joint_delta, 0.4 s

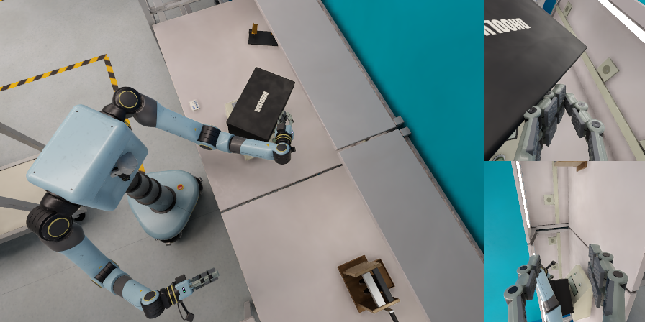R joints 23 24 108 -108 62 55, 591 -188 1045, 66 72 -23, -16 -17 -97, 62. L joints 60 8 49 -68 -102 108, 598 532 1041, -21 91 -34, 80 37 48, 0. Torso joints 416. Camera 649 -56 2103, -13 28 -95, 92 40 -1

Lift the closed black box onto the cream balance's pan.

L458510579501482465500
